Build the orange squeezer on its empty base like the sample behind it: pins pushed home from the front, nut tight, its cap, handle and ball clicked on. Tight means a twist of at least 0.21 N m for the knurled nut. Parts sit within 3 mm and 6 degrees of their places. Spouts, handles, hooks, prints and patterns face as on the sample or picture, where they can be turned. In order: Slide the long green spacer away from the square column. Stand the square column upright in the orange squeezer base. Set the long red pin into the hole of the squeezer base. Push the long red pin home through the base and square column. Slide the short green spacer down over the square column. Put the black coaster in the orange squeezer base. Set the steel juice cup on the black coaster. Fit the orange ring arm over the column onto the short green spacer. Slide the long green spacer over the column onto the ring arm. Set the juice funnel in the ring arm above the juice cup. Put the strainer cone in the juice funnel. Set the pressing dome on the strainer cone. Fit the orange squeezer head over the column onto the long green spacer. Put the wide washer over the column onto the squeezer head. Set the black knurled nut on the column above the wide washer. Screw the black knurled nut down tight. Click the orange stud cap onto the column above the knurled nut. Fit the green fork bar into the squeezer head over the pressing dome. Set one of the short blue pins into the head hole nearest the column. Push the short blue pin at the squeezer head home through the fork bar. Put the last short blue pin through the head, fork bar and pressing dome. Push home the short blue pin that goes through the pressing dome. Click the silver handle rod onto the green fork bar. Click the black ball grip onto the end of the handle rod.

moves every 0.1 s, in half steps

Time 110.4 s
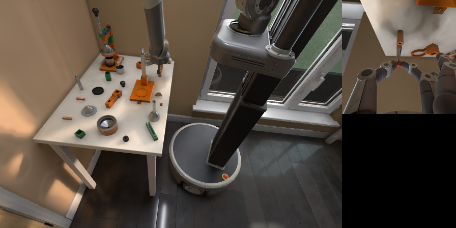C547 R495634490505570572400498509007t500483674i530601673m500514676r470602674e491490421

R509484506479512495500i500494503
R508490501480512497500
R506490501482512499500
R506494498482514499500
R505498494480514500500
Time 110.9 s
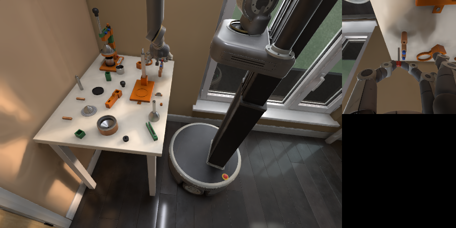C547 R497632490514581557402502520007t500483674i530595676m500514676r470602674e497478435

R504500492481512501500
R500500490481512501500
R502502489481514501500
R500504490480516503500
R500506487476518505500
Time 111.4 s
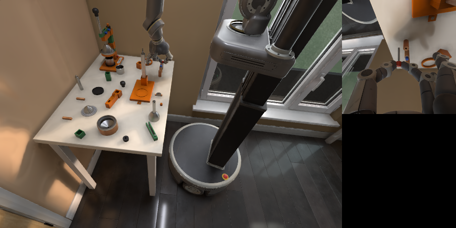C547 R497632487518590539405505532007t500483674i530595676m500514676r470602674e504473449

R499508486474522509500
R500510483470528513500
R499512478467532517500
R499514478467536522500
R501516474467540527500
